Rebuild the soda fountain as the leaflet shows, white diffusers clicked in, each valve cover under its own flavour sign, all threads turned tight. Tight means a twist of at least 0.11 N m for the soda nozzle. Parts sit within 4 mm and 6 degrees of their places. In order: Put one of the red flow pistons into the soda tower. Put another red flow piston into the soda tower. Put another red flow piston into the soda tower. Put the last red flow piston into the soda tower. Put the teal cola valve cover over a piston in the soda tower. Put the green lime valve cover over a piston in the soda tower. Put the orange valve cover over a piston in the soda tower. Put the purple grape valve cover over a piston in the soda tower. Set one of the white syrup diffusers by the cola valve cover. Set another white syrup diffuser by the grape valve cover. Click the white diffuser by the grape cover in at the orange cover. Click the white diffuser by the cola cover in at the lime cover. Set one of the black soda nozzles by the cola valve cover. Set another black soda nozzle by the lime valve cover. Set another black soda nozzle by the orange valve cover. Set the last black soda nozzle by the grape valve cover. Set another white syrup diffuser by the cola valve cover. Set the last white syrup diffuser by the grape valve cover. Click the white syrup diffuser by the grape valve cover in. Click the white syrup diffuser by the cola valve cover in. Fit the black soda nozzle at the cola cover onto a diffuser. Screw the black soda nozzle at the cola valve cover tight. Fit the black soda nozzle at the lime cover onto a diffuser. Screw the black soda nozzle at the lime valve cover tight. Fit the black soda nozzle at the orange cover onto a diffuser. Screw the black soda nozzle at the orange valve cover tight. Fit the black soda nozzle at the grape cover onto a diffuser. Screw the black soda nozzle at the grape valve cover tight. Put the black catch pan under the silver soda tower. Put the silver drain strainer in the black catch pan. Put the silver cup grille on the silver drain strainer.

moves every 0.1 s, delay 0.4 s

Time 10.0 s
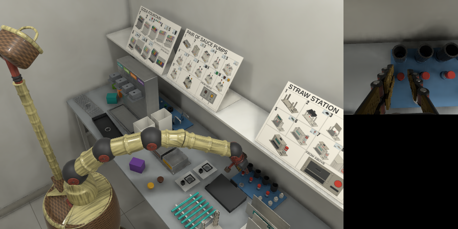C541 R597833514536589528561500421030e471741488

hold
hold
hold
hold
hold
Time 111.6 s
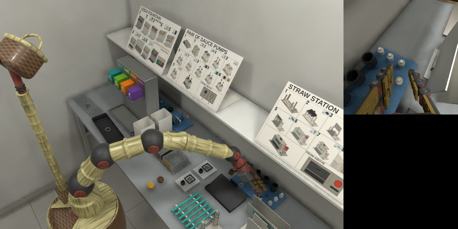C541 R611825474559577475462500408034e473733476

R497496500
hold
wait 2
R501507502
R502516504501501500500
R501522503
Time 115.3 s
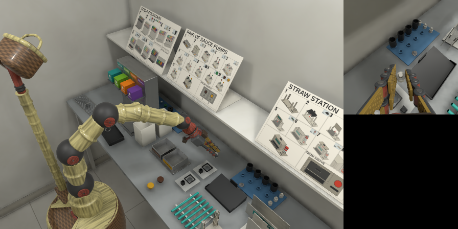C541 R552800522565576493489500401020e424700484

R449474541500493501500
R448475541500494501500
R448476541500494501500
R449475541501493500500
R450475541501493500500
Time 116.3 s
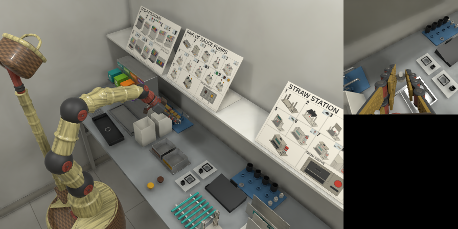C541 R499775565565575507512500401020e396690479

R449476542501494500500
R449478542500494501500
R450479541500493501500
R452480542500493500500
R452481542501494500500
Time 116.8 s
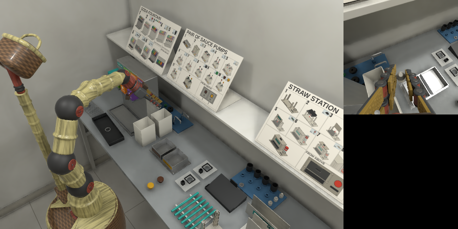C541 R473764586564576514523499403020e392689481

R453484544501494500500
R453487545500493501500
R453490546500493501500
R452491548501493500500
R452493549501493500500
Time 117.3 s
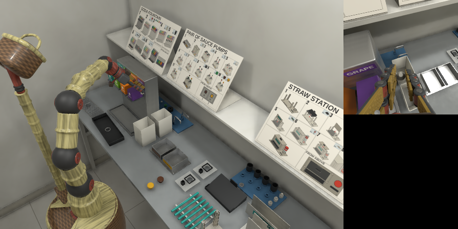C541 R448754608562576521533499406020e389689491

R452494549501493500500
R452496549501493501500
R453497550501493500500
R453498550501492500500
R454500549501492500500
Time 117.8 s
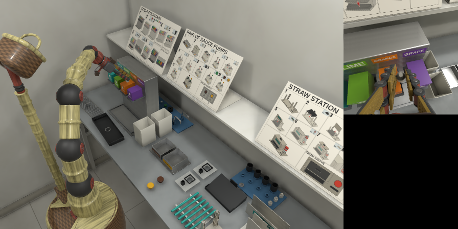C541 R424749632559576527544499410020e384694508

R457502545501492500500
R463505539501493500500
R475510526501495500500
R486513513
R496509502502498501500
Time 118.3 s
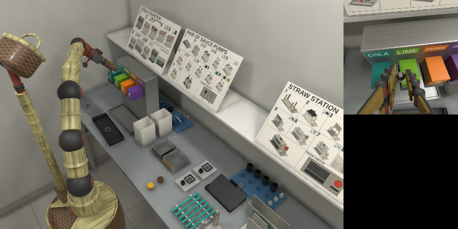C541 R400749659554577534554499416020e376706531

R500501498501499501500
R501497497
hold
hold
hold
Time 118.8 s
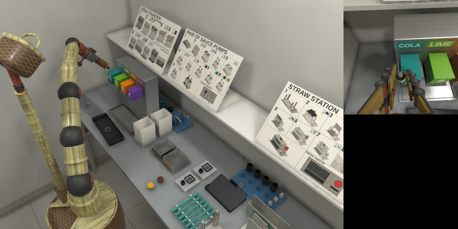C541 R388755672552576538560499420020e371715541

R501497496
R502497495
hold
hold
hold
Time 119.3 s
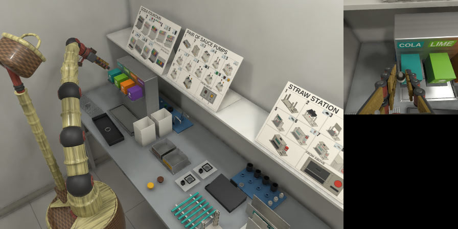C541 R388755672551577538560500420020e371715542

hold
R501503498501500500500
R502506498
R502507498
R501503498
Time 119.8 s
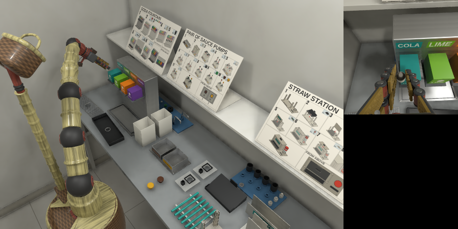C541 R388755671551577539560500420020e371715541

hold
hold
R500500498500500500512
hold
hold
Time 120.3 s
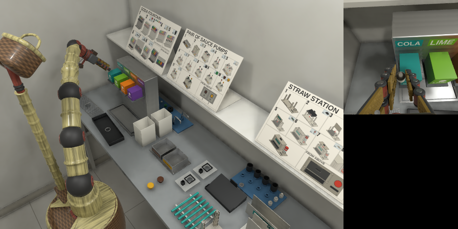C541 R389757671551576539560501420020e371715540

hold
hold
hold
hold
hold
R500490497
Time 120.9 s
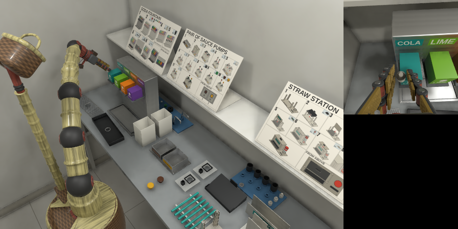C541 R389758671551576539560501420030e371715541

R500475497
R506466491
R517470479500501501500
R530480465500503501500
R539487454501503501500
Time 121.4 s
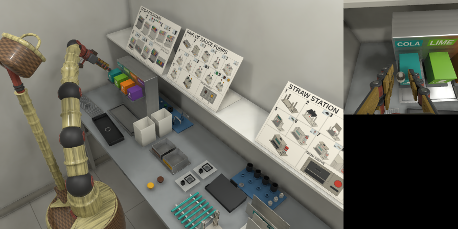C541 R389756671551576539560500420032e371714540

R544495448501503500500
R546500446500503500500
R547504447499504500500
R547506448499504501500
R547507448499504501500
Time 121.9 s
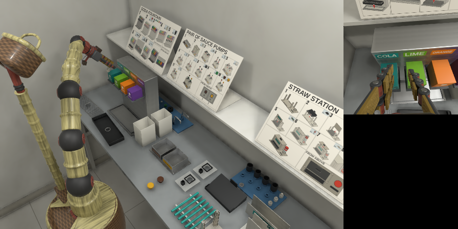C541 R402745657551577539558502419032e377704528

R546506447499504500500
R546507448499504500500
R546508449
R548510451499503500500
R549511453499504500500
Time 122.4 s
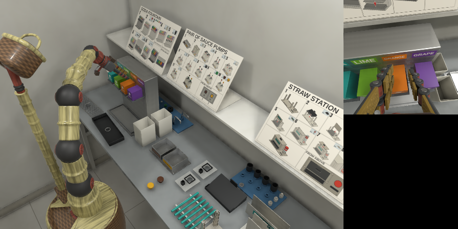C541 R426749630553577536553502415032e385692503

R550512454499504500500
R551513455500504500500
R552515455500504500500
R553516456499504500500
R554516457499504500500
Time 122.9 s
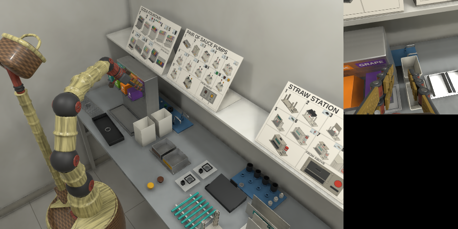C541 R451755606555577532549502413032e389688484

R555516457499504499500
R555517457499504499500
R554517457500504500500
R555517458500504500500
R555517458
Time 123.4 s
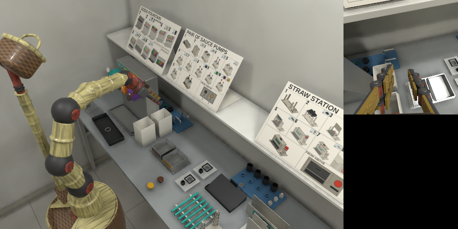C541 R478763584556578529544502410032e391687475

R555518458499503499500
R555518458499504499500
R555519459499505500500
R555519459499504500500
R556519459500504499500
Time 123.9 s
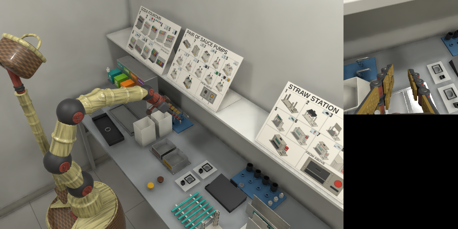C541 R506773563557578526539502408032e395688474

R556518458500504499500
R555519458500504500503
R555519459499503500503
R555521460499503499503
R555521460499504499503
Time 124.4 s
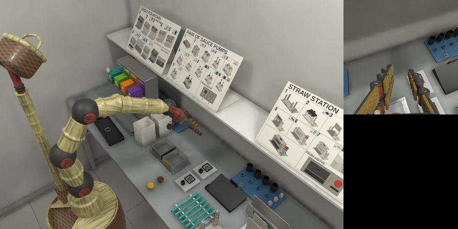C541 R534784542558578521532502405032e409691478

R554521460500504499503
R554520460500504499500
R554521460500503499500
R554521461499503498500
R553523461499504498500
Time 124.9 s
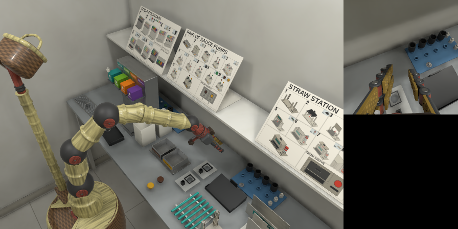C541 R563795522559579517527501404035e429697479

R553522462500504498500
R552522463500503498500
R550521464500503498500
R544518469500503498500
R536515475500503498500
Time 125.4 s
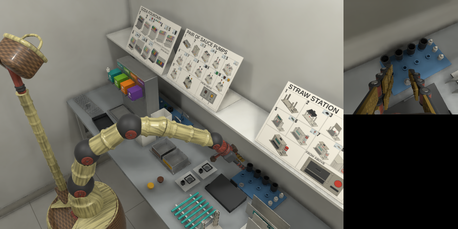C541 R590806501560579513521500402035e451710475

R531512479
R529511480499502498500
R529512480500502498500
R529513480500502498500
R527511480
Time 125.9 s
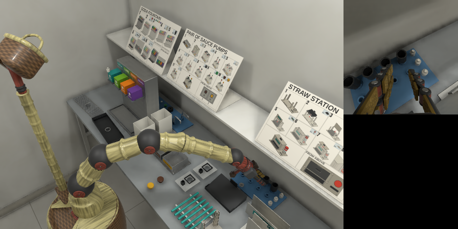C541 R613817484562578511516501401035e470726470

R523509483500501499500
R515505488500501499500
R506501495
hold
hold
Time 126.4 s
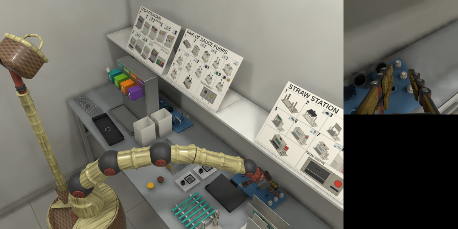C541 R629824473563577509514500401035e482742465

R498498500
hold
hold
R498498501
hold
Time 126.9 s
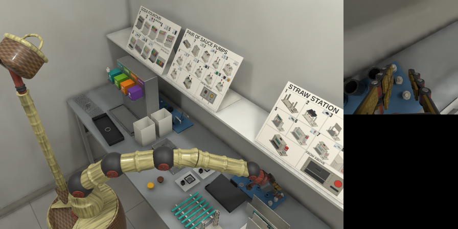C541 R632825471564577508513500401035e485747464

hold
hold
R499506503
R500514506499501499500
R499521506
